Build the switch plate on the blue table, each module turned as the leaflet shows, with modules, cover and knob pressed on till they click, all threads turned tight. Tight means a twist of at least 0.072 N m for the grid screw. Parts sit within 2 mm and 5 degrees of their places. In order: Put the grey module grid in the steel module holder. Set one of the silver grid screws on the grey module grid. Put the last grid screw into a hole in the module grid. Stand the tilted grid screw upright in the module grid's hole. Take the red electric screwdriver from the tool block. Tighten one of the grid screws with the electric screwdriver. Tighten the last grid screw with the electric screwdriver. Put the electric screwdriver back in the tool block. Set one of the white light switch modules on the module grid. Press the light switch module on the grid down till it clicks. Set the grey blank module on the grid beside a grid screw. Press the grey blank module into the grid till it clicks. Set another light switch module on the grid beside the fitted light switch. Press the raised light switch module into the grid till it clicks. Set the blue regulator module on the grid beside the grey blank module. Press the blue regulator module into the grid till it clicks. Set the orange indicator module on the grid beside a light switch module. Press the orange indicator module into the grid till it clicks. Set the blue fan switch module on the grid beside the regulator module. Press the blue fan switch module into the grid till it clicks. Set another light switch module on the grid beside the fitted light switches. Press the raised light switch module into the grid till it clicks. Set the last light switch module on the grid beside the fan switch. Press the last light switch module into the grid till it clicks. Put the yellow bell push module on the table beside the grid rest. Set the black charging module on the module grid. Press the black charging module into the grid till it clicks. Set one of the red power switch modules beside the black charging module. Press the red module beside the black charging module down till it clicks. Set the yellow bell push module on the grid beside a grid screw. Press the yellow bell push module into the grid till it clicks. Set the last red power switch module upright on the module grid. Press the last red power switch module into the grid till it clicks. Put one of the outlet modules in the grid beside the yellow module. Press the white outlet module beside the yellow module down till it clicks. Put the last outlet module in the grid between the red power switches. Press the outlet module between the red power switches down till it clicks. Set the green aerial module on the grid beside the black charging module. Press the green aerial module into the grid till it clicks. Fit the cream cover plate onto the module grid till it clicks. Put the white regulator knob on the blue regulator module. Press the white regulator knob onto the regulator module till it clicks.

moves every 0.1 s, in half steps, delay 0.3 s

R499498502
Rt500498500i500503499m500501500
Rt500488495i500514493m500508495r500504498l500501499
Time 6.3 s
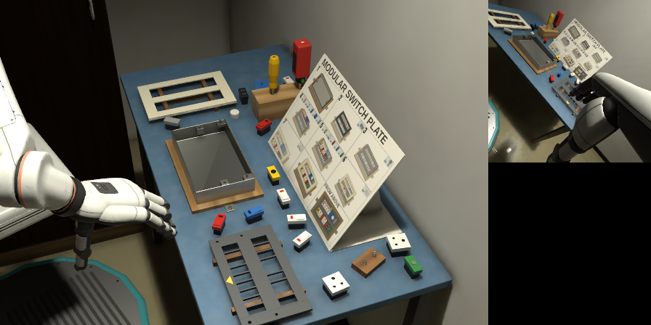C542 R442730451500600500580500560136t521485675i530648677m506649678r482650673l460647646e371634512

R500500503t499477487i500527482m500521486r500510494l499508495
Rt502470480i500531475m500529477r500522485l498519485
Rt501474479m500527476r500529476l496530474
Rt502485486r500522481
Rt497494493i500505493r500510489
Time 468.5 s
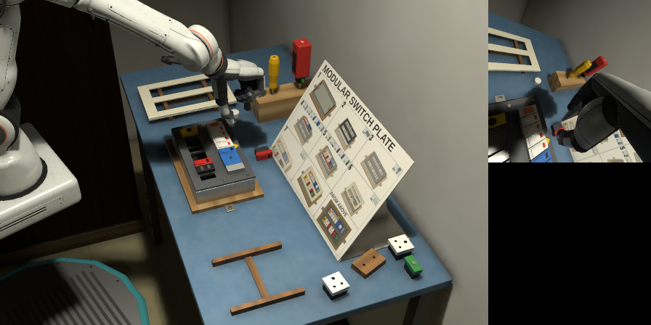C542 R500756581517598492548499588032t521530677i521604678m509562605r486557594l469555585e393637539

R540560482504428491500
R540564482503432492500
R529562487502450494500
R513554492502472497500
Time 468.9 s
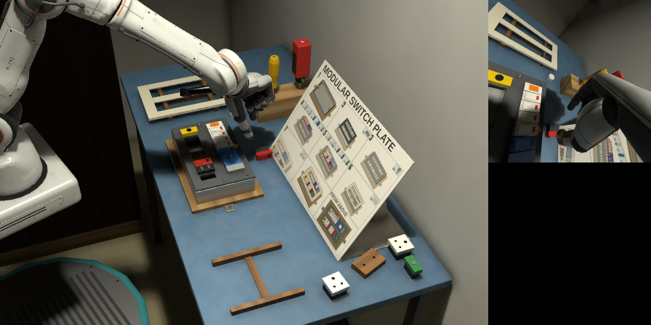C542 R508766579525597503502497600032t521530677i521604678m509562605r486557594l469555585e413649537

R501534498
R498510499500498500500
hold
hold
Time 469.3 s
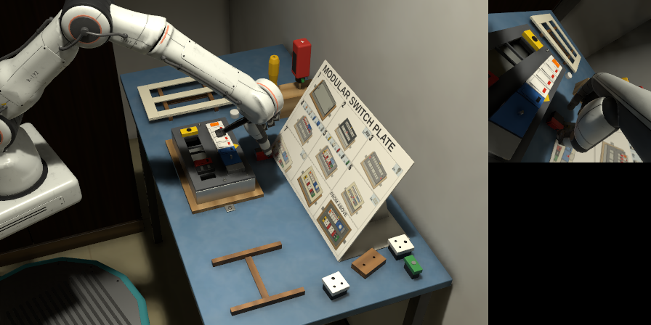C542 R513779577526596513470495595032t521530677i521604678m509562605r486557594l469555585e425660535

hold
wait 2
R496498502
hold
hold
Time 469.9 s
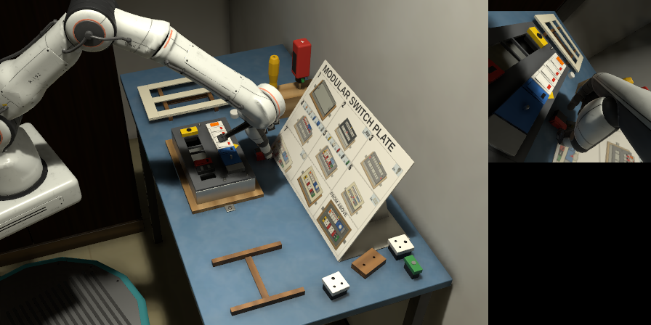C542 R513779577526596513470495595032t521530677i521604678m509562605r486557594l469555585e426660535

hold
R499508502
R499518502
R497522500
R498520499500500500500
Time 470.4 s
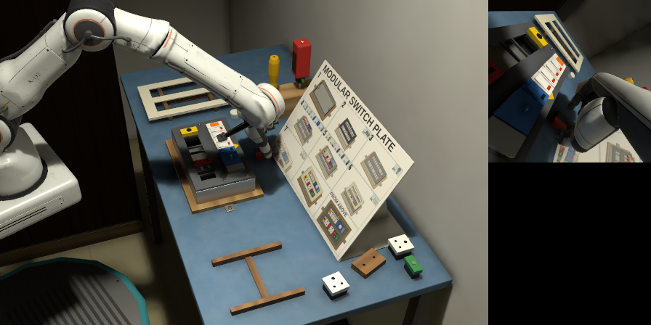C542 R513779578526596513470495595032t521530677i521604678m509562605r486557594l469555585e426660535

R498516499
R498510499
R497506500
hold
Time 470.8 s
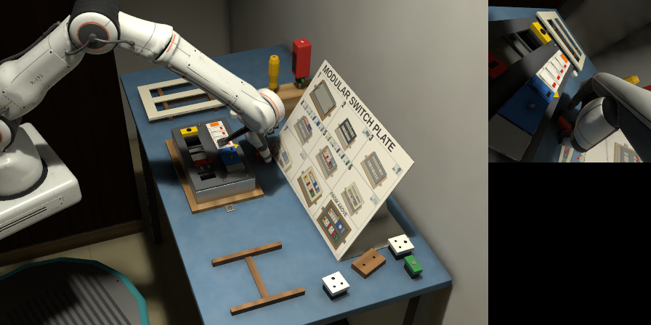C542 R513784578526596513470495595032t521530677i521604678m509562605r486557594l469555585e428662536

hold
R496502502494500498500
R496500502490500497500
R496498502492500497500t501499500
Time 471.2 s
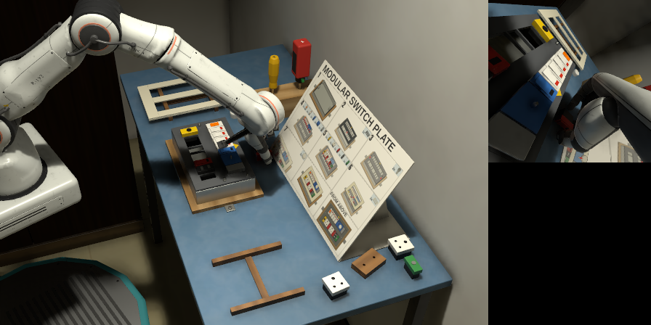C542 R513785578526596512470496595031t521530677i521604678m509562605r486557594l469555585e428662536

R498498499
Ri500499500
hold
hold
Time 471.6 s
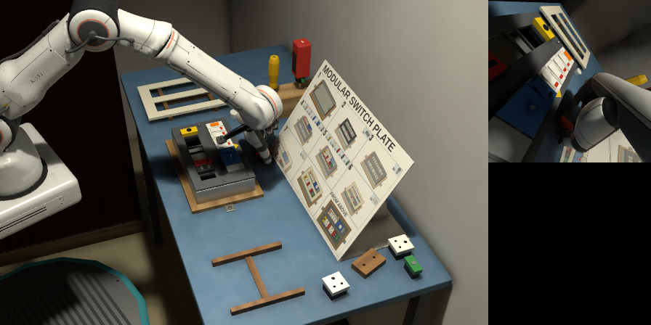C542 R513785578528596507470502595032t521530677i521604678m509562605r486557594l469555585e426661537

Rt500505500i500495500
hold
Rt500505500i500494500
Rt500504500i500494500
Rt500504500i500494500
